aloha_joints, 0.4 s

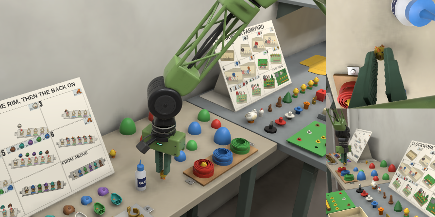R joints -16 41 103 0 36 -59, 822 219 35, 0 0 -100, 97 -26 0, 12. Torso joints 555. Base. Camera 636 1064 699, 19 -86 -47, -97 -22 1
[-0.281, 0.718, 1.805, -0.005, 0.620, -1.026, 0.12, 0.555, 0.000, 0.000, 0.000]

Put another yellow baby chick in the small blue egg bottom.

[-0.260, 0.656, 1.869, -0.004, 0.616, -1.301, 0.10, 0.555, 0.000, 0.000, 0.000]
